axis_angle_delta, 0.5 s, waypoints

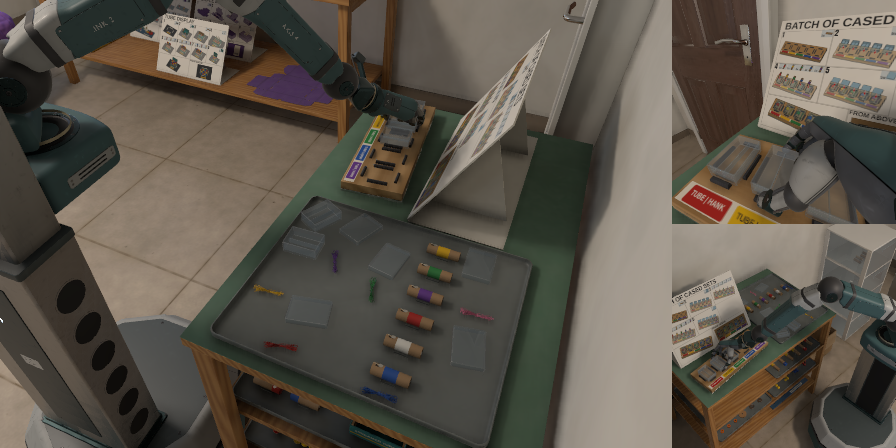R 601 -520 48, 63 3 -77, 6 -100 1, 42, tips 15 7 124, 15 85 125, 6 43 68. Base. Camera -452 -772 694, 68 28 -68, 38 -93 0

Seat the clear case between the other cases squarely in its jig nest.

position: 0.0 0.0 0.0; rotation: -0.32 0.47 -0.82 0.1; gripper: 4.8; thumb: 0.0 -0.4 0.0; index: 0.0 0.5 0.0; middle: 0.0 0.0 0.1
base: 0.0 0.0 0.0
